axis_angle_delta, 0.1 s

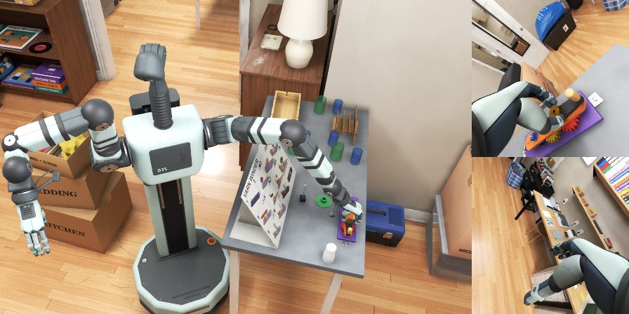R 383 -411 406, 0 0 -100, 100 0 0, 81, tips 13 -10 103, 18 89 104, 3 90 105, -11 90 102. L 422 616 67, 0 1 -100, -43 -90 -1, 23, tips 14 -21 103, 19 -55 104, 6 -59 105, -8 -36 47. Base. Camera 1174 -143 1382, -66 25 -71, 33 94 1

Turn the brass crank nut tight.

right position: 0.0 0.0 0.0
left position: 0.0 0.1 0.0; rotation: 0.01 0.01 1.00 20.3; gripper: 2.4; thumb: 0.0 0.0 0.0; index: 0.0 0.0 0.0; middle: 0.0 0.0 0.0; ring: 0.0 0.0 0.2
base: 0.0 0.0 0.0
